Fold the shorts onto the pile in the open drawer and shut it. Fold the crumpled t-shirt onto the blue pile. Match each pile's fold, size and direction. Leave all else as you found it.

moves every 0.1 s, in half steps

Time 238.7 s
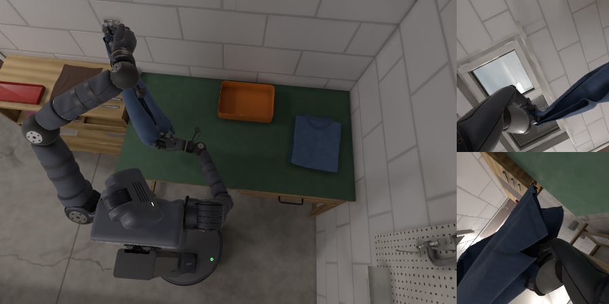C569 R417813390436424510425565512028t515524624i521566626m504568625r487567622l472572609e498830308 L411670407420526554444500417000t516457624i522446627m504453625r487453621l473451610e367683334

Rt500504500i500494500m500495500r500494500l500495500
Rt500504500i500494500m500495500l500495500
Rt500504500i500494500m500494500r500495500l500495500
Rt500505500i500494500m500494500r500494500l500494500
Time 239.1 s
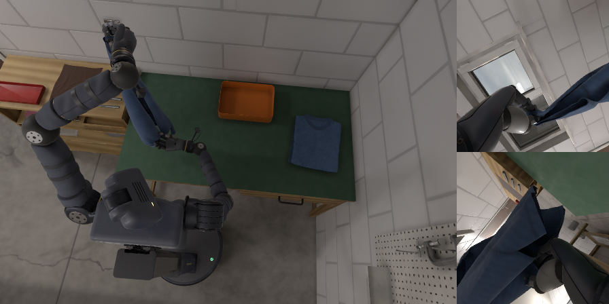C569 R417813390436424510425565512016t516529624i521559626m504561626r487561622l472565609e498830308 L411670407420526554444500417000t516457624i522446627m504453625r487453621l473451610e367683334

Rt499505500i500493500m500494500l500494500
Rt499505500i500493500m500494500r500494500l500494500
Rt500505500i500493499m500494500r500494500l500494500
Rt500505500i500493498m500494500r500494500l500494500
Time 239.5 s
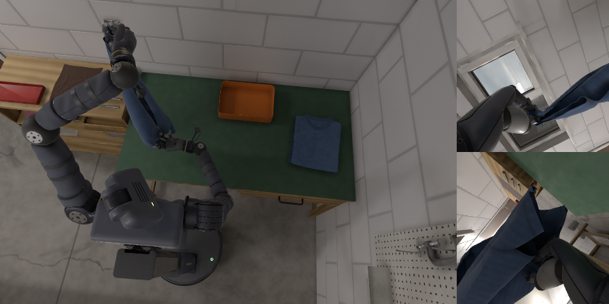C569 R417813390436424510425565512003t515534625i521551626m504553626r487554622l472558609e498830308 L411670407420526554444500417000t516457624i522446627m504453625r487453621l473451610e367683334

Rt500505500m500494500r500494500l500494500
Rt500506500r500495500l500494500
Rt500508499i500497499m500496499l501495500
Rt502516495i499491497m501495497
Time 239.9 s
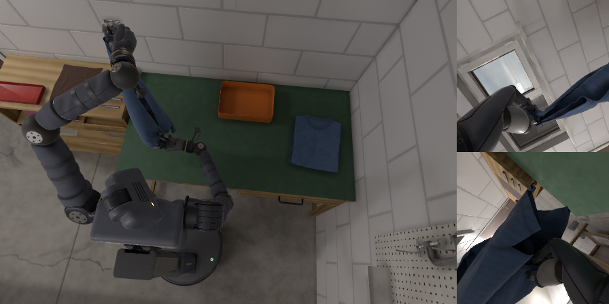C569 R417813390436424510425565512000t514535626i521550626m504549627r487548622l472551610e498830308 L411670407420526554444500417000t516457624i522446627m504453625r487453621l473451610e367683334

Rt504533485i498482492m501490494
Rt507546473i496474486m502486492
Rt508546472i496473485m502486492
hold
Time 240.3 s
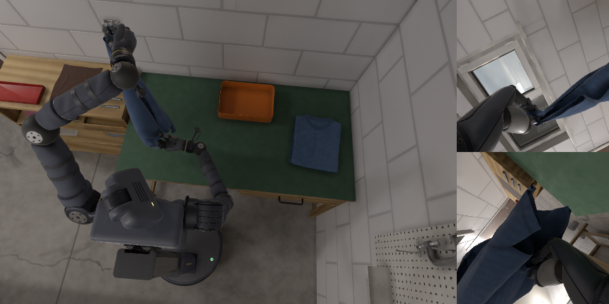C569 R417813390436424510425565512000t512540624i521548625m503548626r487547622l473549610e498830308 L411670407420526554444500417000t516457624i522446627m504453625r487453621l473451610e367683334

Rm503486492
hold
hold
hold
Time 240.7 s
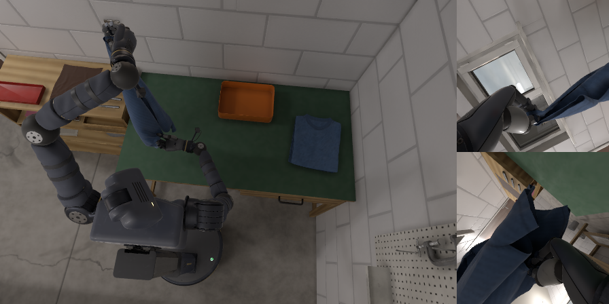C569 R417813390436424510425565512000t512542623i522547625m503548626r487547622l473549610e498830308 L411670407420526554444500417000t516457624i522446627m504453625r487453621l473451610e367683334

hold
hold
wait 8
R506498494
R514498489499500498500
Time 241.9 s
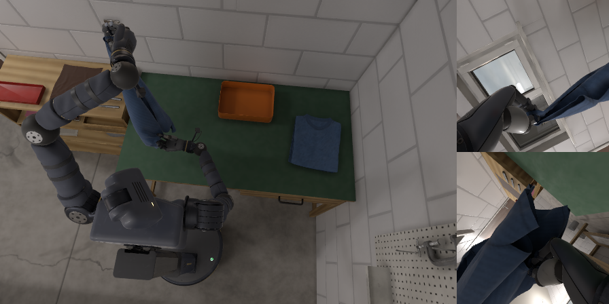C569 R417813389436424510425565512000t512542623i522547625m503548626r487547622l473549610e498831307 L411670407420526554444500417000t516457624i522446627m504453625r487453621l473451610e367683334

R522498482
R529496478500500496500
R534494475499500494500
R540494474499500494500t509541474
